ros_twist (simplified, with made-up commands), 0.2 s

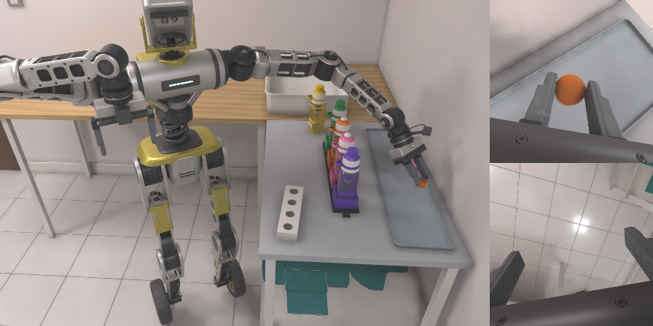R 348 -204 365, 0 0 -100, 0 100 0, 110. L 514 630 102, 66 18 -73, 26 -97 0, 32. Base. Camera 1237 -276 903, -75 32 -58, 40 92 -2

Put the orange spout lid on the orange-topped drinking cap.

right_twist: {linear: {x: 0.000, y: 0.000, z: 0.000}, angular: {x: 0.00, y: 0.00, z: 0.00}}
right_gripper: {position: 0.110}
left_twist: {linear: {x: -0.174, y: -0.064, z: 0.149}, angular: {x: 0.01, y: -0.01, z: -0.59}}
left_gripper: {position: 0.022}
cmd_vel: {linear: {x: 0.000, y: 0.000}, angular: {z: 0.00}}
